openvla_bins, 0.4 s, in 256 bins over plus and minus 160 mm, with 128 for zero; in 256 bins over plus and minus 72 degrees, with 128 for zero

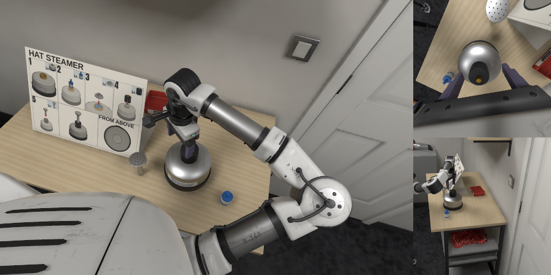R -81 16 673, -12 57 81, -59 -70 40, 86. Base. Camera 1548, 12 -58 -81

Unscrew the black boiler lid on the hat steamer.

148 127 132 123 152 162 200 128 128 128
